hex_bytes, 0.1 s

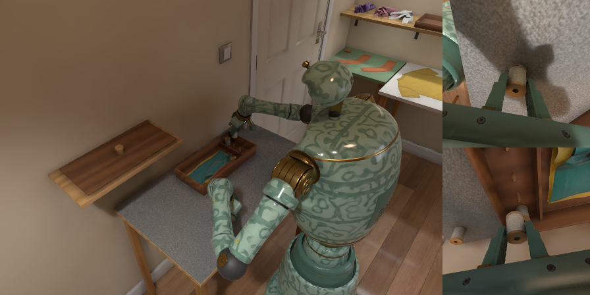R 42 1002 1356, -28 92 26, -67 1 -74, 29. L 20 1072 883, 22 95 22, -74 2 67, 29. Base. Camera 1106, -2 63 78, 100 3 0

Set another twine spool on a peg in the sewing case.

81A82F811800800800C82800800800800800800C81800800800
